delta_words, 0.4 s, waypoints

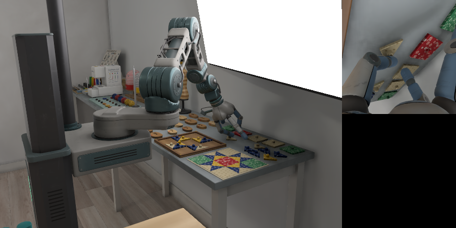R 277 425 1334, 50 86 11, 84 -51 18, 16, tips 0 -17 157, 124 0 138, 0 18 157, -124 0 138. Base. Camera 465, -1 24 97, 100 3 0

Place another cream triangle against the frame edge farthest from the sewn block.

R left 51 away 27 tipaway 0 open 2t500498501i500500500m500500500r500500500 B500500500
